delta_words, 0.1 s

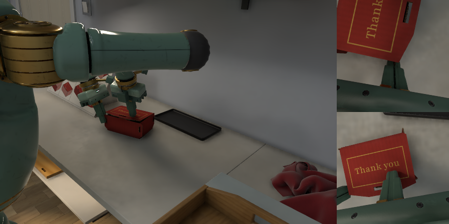R -105 389 883, 12 96 27, 91 0 -41, 0. L -217 436 915, 37 92 -15, -41 2 -91, 1. Base. Camera 478, 2 39 92, 100 -6 0

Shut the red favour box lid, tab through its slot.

R right 1 down 10 tipnear 1 open 1 L right 0 tipaway 0 close 1
